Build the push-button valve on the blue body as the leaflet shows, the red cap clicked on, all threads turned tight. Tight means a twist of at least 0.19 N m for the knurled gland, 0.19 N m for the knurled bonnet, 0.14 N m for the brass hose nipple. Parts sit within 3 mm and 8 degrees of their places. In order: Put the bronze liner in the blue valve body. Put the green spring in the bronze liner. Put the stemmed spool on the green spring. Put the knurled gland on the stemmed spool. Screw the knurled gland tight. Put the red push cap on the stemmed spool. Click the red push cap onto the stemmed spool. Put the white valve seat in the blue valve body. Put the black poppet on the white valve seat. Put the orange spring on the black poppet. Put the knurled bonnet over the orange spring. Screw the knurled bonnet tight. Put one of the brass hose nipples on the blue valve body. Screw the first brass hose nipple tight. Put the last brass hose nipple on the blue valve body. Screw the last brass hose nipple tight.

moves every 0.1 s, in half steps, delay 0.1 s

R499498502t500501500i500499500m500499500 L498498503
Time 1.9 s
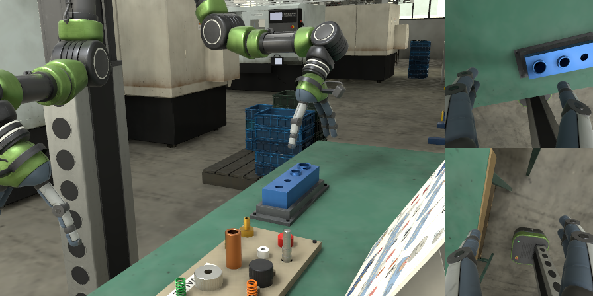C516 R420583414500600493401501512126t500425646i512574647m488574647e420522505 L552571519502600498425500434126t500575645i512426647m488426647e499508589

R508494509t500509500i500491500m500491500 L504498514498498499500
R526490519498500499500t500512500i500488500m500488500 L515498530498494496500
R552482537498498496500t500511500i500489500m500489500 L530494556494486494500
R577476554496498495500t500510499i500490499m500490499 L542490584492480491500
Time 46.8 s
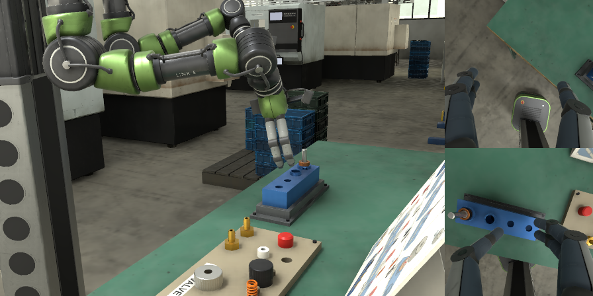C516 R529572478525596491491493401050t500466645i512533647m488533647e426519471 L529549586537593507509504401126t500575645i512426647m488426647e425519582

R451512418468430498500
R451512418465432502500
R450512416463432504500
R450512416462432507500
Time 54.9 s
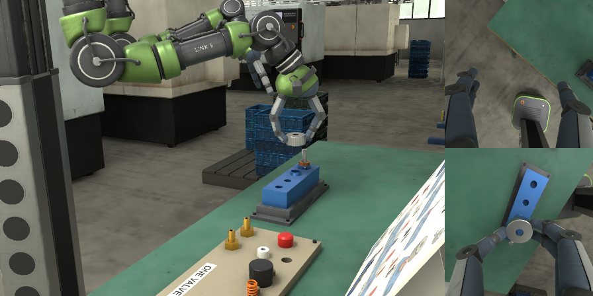C516 R541564498500600500400500500035t500473645i512526647m488526647e441517476 L529549586537593507509504401126t500575645i512426647m488426647e425519582

R524510551502482499500
R516510535502486499500
R508512518
R503510509
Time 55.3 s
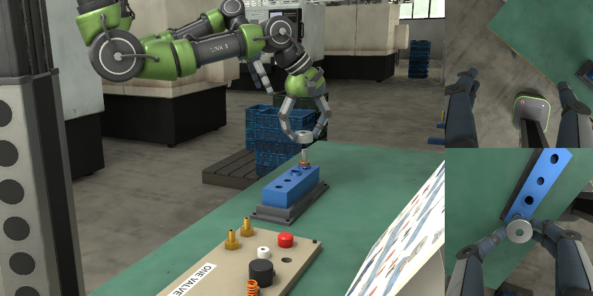C516 R545566507500600500401500489035t500473645i512526647m488526647e446516478 L529549586537593507509504401126t500575645i512426647m488426647e425519582

R501510502499498498500
R498508501
hold
hold
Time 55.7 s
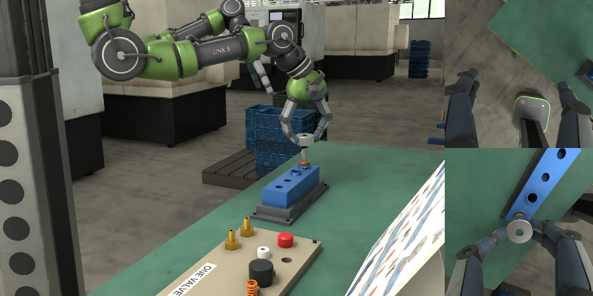C516 R546568508500600500401500488035t500473645i512526647m488526647e446516478 L529549586537593507509504401126t500575645i512426647m488426647e425519582

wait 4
R497498497
hold
hold
hold
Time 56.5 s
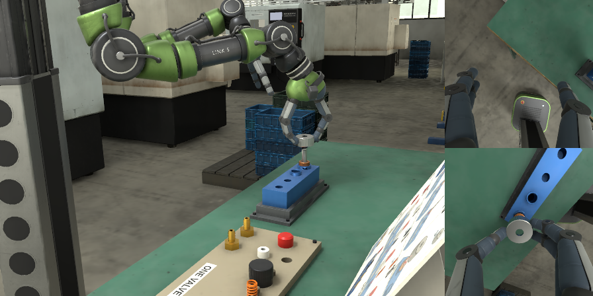C516 R546568508501600500401501488035t500473645i512526647m488526647e446516478 L529549586537593507509504401126t500575645i512426647m488426647e425519582

hold
R498502501
R499506503498500501500
R499510503
R501512502496500501500
